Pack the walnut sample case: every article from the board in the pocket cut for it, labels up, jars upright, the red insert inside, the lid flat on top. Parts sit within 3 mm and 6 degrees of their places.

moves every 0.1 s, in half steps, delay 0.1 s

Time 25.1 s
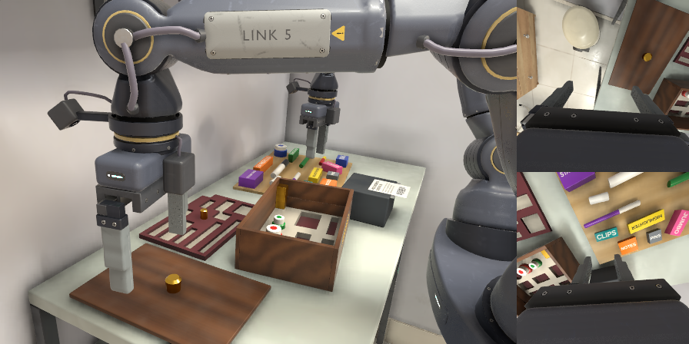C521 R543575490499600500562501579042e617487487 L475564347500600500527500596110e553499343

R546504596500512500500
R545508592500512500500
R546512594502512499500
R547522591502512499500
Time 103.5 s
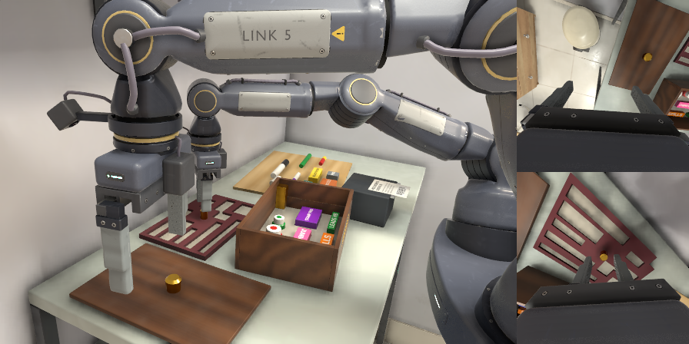C521 R477597446500600500469500595040e554536459 L474564347500600500527500596110e553499343

R502528503500500500469
R503516501
R503508501
hold
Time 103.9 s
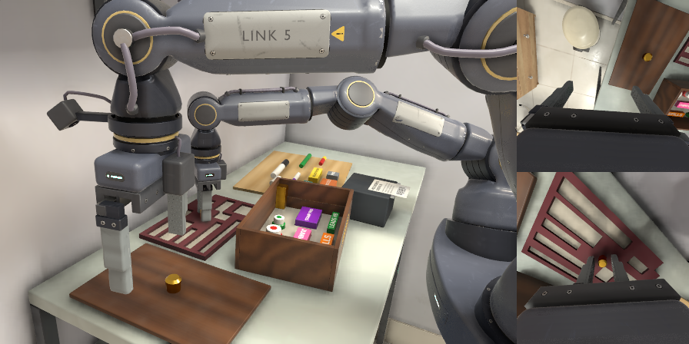C521 R477601446500600500469500595016e554537460 L474564347500600500527500596110e553499343

hold
hold
R503480501
R503458501500500500493
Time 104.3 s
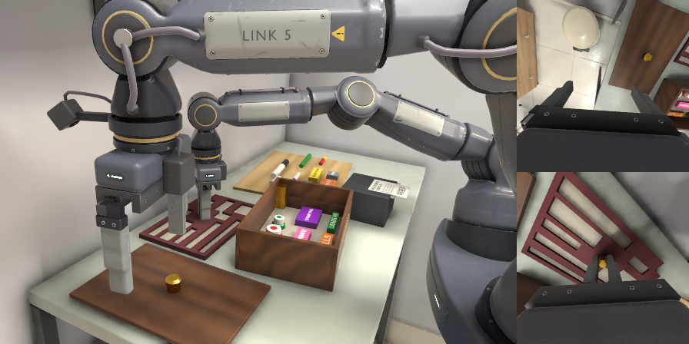C521 R477600446500600500469500595015e554537460 L474564347500600500527500596110e553499343

R503434501
R506420501
R511412498
R517410494
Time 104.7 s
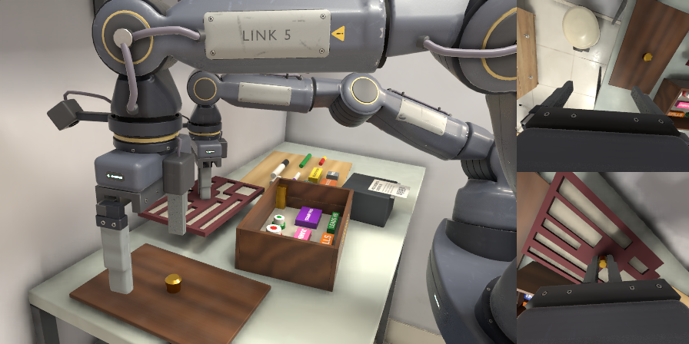C521 R477584446500600500469500595015e555534456 L474564347500600500527500596110e553499343

R530438491500498500500
R542470488e533434546
R546484488498496501500
R544484484
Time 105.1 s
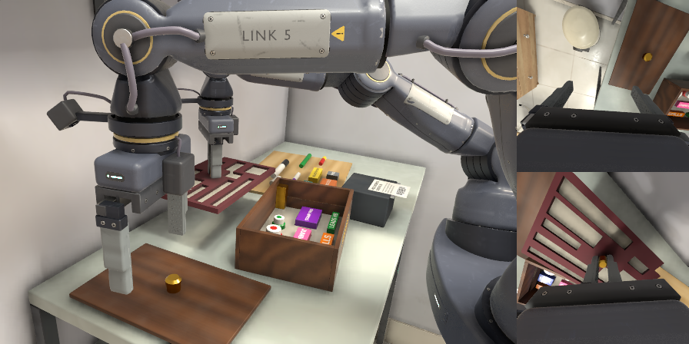C521 R484575443500600500467500594015e561521462 L474564347500600500527500596110e553499343

R559488478498496501500
R583494470499492503500
R597496466499492503500
R601498466498492501500
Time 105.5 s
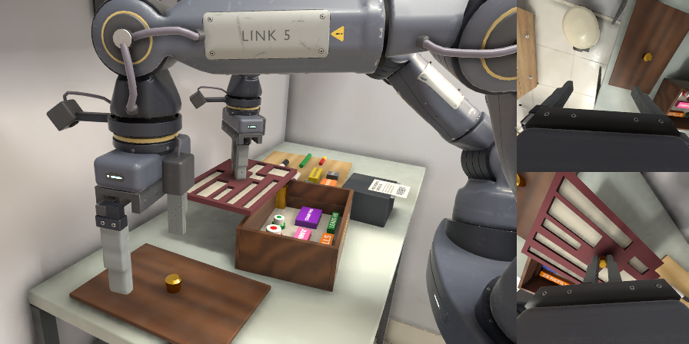C521 R500574437497600500463499593015e573507470 L475564347500600500527500596110e553499343

R597500466500492500500
R589500469500492500500
R576502472498492501500
R563506477498492501500e529482513
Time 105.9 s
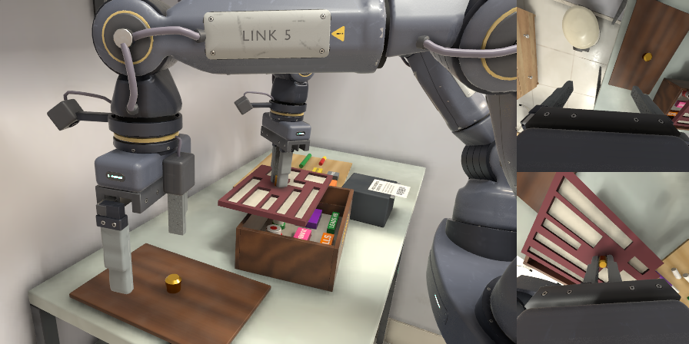C521 R519574430496600499458499591015e585497473 L474564347500600500527500596110e553499343

R543510485500494500500
R524514492
R511510495
hold
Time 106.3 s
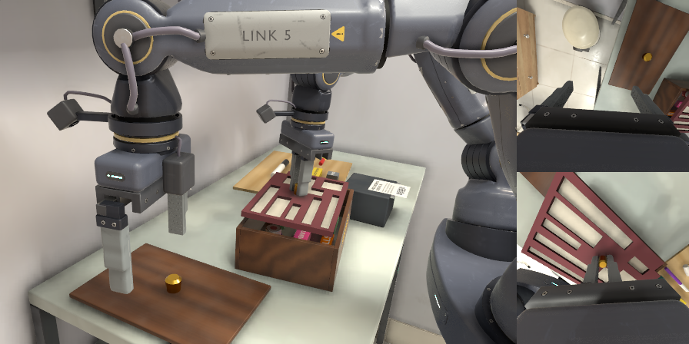C521 R525577428496600499455499589015e587496474 L474564347500600500527500596110e553499343

hold
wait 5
R503500501499500503500
R503502501
R503504501
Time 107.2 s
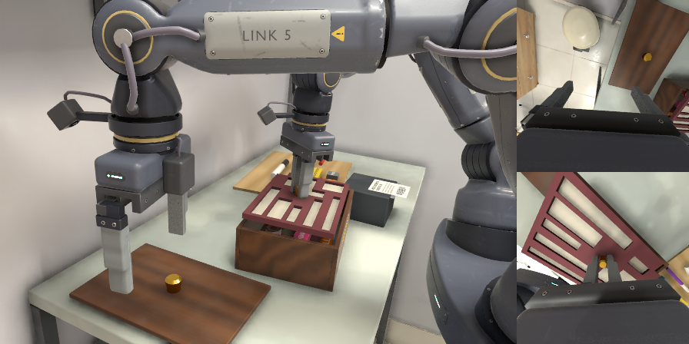C521 R525578428495600499455499589015e587496475 L474564347500600500527500596110e553499343

R503508501
R507506503
R508502505
R507504503
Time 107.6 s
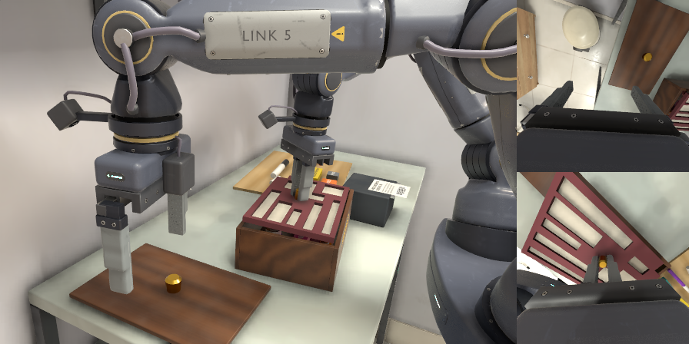C521 R526579428495600499455499589015e587496475 L474564347500600500527500596110e553499343

R503508501501500497500
R501512502501500494500
R501512502501500494500
R501510502
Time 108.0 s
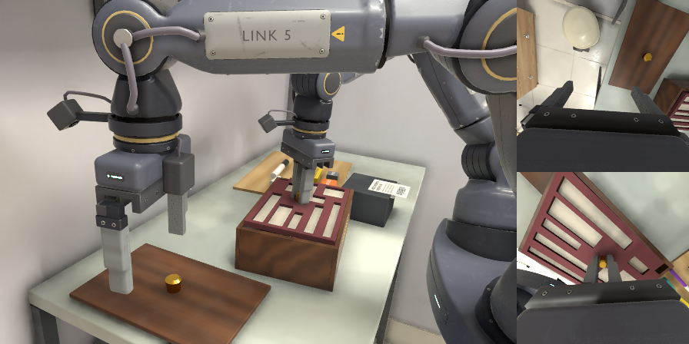C521 R526581428498600499455500589015e585497474 L474564347500600500527500596110e553499343

R502506499501500497500
hold
hold
R501498502
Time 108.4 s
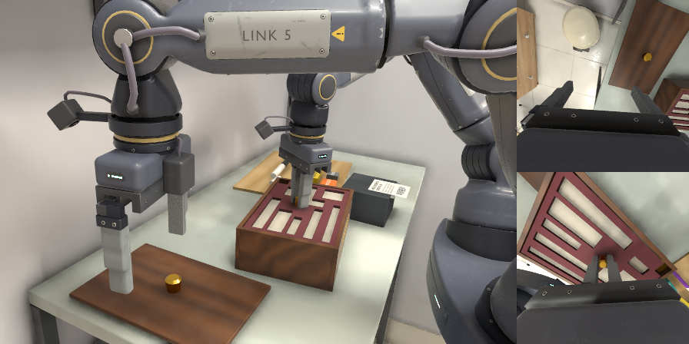C521 R525583428499600500455500589015e584498474 L474564347500600500527500596110e553499343

hold
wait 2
R503508501
R503518501
R503524501498500501500
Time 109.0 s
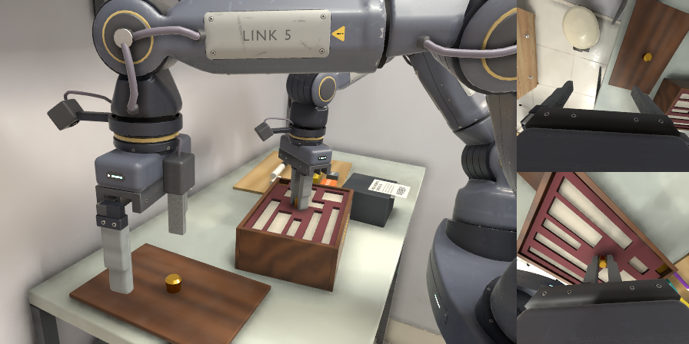C521 R525585428499600500455500589015e583498474 L474564347500600500527500596110e553499343

R501522502
R501516502
R503510501
R503506501
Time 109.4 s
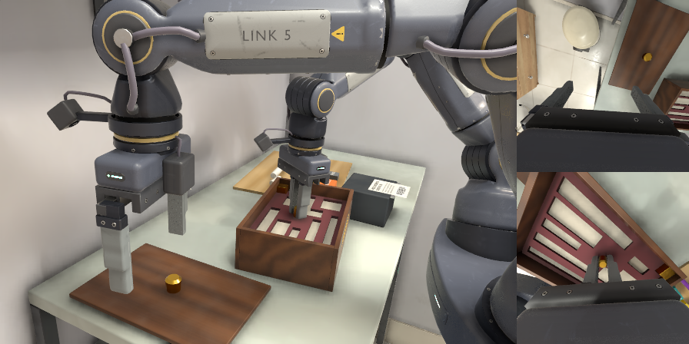C521 R525589428499600499455500589015e582499474 L474564347500600500527500596110e553499343

R503504501
hold
hold
R501500502500500500511
hold
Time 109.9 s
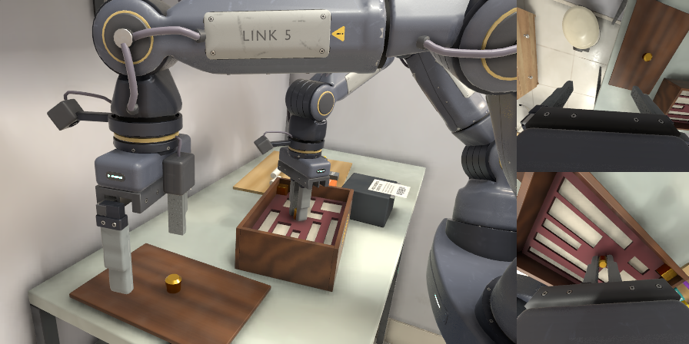C521 R525590428499600500455500589015e582500474 L474564347500600500527500596110e553499343

hold
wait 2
R502498499
hold
hold
